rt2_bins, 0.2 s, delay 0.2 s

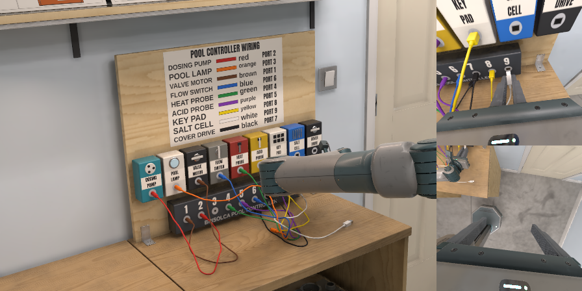R 424 -379 560, 0 0 -100, 0 -100 0, 128. L 787 14 63, 80 0 -60, 0 -100 0, 14. Base. Camera -643 1184 783, 82 -49 -29, -53 -85 -5

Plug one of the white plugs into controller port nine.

0 128 128 128 128 128 128 0 129 128 128 128 128 128 255 128 128 128
